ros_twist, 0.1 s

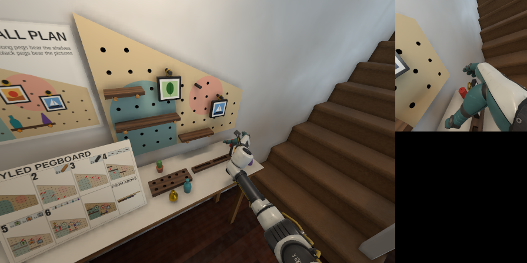R 611 -595 167, 90 -11 -41, -4 -99 17, 96, tips 15 -20 119, 21 113 120, 4 113 121, -12 114 117, -28 111 97. Base. Head -30 27. Camera 132 -51 645, 71 -44 -55, -49 -87 6

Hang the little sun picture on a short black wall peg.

twist: {linear: {x: -0.069, y: -0.134, z: -0.120}, angular: {x: 0.07, y: 0.09, z: 0.12}}
gripper: {position: 0.096}
thumb: {thumb_x: 0.000, thumb_y: 0.000, thumb_z: 0.000}
index: {index_x: 0.000, index_y: 0.000, index_z: 0.000}
middle: {middle_x: 0.000, middle_y: 0.000, middle_z: 0.000}
ring: {ring_x: 0.000, ring_y: 0.000, ring_z: 0.000}
little: {little_x: 0.000, little_y: 0.000, little_z: 0.000}
cmd_vel: {linear: {x: 0.000, y: 0.000}, angular: {z: 0.00}}
head: {pan: 0.00, tilt: 0.00}
